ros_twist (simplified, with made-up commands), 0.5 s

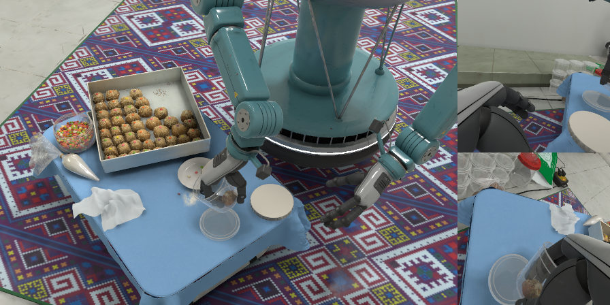R 508 -117 74, -4 27 -96, 20 -94 -27, 28, tips 14 26 125, 21 67 125, 4 70 125. L 420 88 38, 4 -76 -65, -100 -4 -1, 92, tips 15 7 124, 21 -100 125, 4 -100 125. Camera 1102 39 851, -67 -18 -72, -28 96 2

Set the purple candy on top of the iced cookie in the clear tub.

right_twist: {linear: {x: -0.046, y: 0.039, z: -0.010}, angular: {x: -0.23, y: -0.09, z: 0.64}}
right_gripper: {position: 0.012}
right_thumb: {thumb_x: 0.001, thumb_y: 0.002, thumb_z: -0.001}
right_index: {index_x: 0.000, index_y: 0.000, index_z: 0.000}
right_middle: {middle_x: -0.001, middle_y: -0.002, middle_z: 0.000}
left_twist: {linear: {x: 0.000, y: 0.000, z: 0.000}, angular: {x: 0.00, y: 0.00, z: 0.00}}
left_gripper: {position: 0.092}
left_thumb: {thumb_x: 0.000, thumb_y: 0.000, thumb_z: 0.000}
left_index: {index_x: 0.000, index_y: 0.000, index_z: 0.000}
left_middle: {middle_x: 0.000, middle_y: 0.000, middle_z: 0.000}
